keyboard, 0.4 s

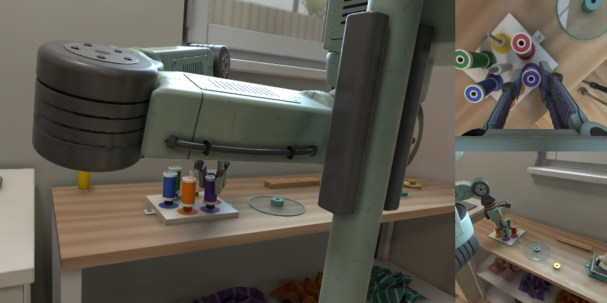R -16 201 735, 9 95 29, 95 0 -30, 26. Base. Camera 280, 2 18 98, 100 -9 0

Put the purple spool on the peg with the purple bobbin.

> z11
